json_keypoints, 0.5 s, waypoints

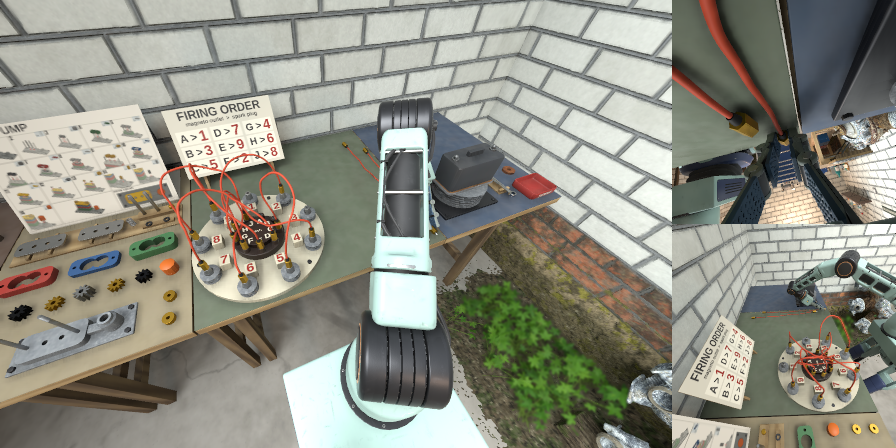R 333 -351 22, -80 0 -61, -1 -100 1, 14. Base. Camera -9 106 588, 60 -25 -76, -38 -92 0
{"arm": {"points": [428.1, -351.0, 94.9, 332.8, -334.0, 22.0, 332.6, -367.9, 22.2]}, "base": [0.0, 0.0, 0.000]}

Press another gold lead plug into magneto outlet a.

{"arm": {"points": [431.0, -335.5, 116.4, 337.4, -329.0, 41.0, 338.0, -349.0, 41.2]}, "base": [0.1, -0.1, 0.000]}
